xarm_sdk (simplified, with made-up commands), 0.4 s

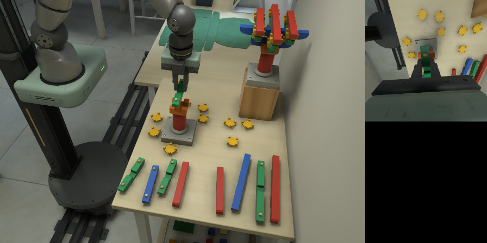R 511 -80 946, 0 0 -100, 100 2 0, 19. Base. Camera 663 -810 1524, -14 70 -70, 98 20 1
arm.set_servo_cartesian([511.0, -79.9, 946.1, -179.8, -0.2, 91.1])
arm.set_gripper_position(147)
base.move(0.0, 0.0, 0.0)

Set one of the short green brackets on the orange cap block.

arm.set_servo_cartesian([511.6, -79.6, 935.1, -179.8, -0.2, 91.1])
arm.set_gripper_position(0)
